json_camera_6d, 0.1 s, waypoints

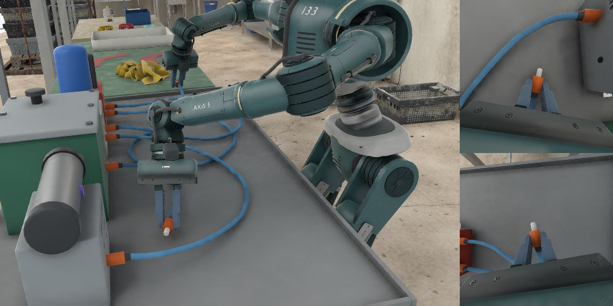R -183 -242 1694, -19 72 67, 89 -15 42, 18. L -119 134 958, 2 100 -6, -100 2 4, 18. Base. Camera 518, -4 -92 -38
{"right": {"position": [-0.183, -0.242, 1.694], "rotation": [-0.408, -0.678, 0.612, 0.892, -0.154, 0.424], "gripper": 0.018}, "left": {"position": [-0.119, 0.134, 0.958], "rotation": [-0.042, -0.057, -0.997, -0.999, 0.021, 0.041], "gripper": 0.018}, "base": [0.000, 0.000, 0.000]}

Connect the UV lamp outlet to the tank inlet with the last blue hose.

{"right": {"position": [-0.169, -0.207, 1.598], "rotation": [-0.581, -0.606, 0.543, 0.761, -0.167, 0.628], "gripper": 0.000}, "left": {"position": [-0.125, 0.130, 0.950], "rotation": [-0.247, -0.055, -0.967, -0.966, -0.065, 0.251], "gripper": 0.000}, "base": [0.000, 0.000, 0.000]}
